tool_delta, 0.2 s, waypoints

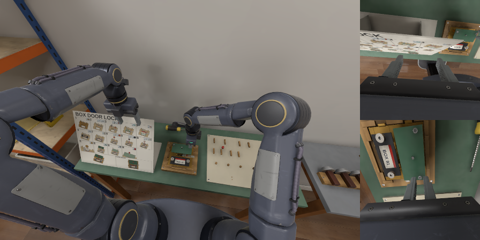R 60 637 395, 0 100 0, 15 0 99, 15. L -220 440 386, 4 100 0, 99 -4 -14, 73. Base. Camera 1590, 0 74 67, 100 0 0

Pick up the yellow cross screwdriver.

R500501498501500499528 L500506501500500500477 B500500501
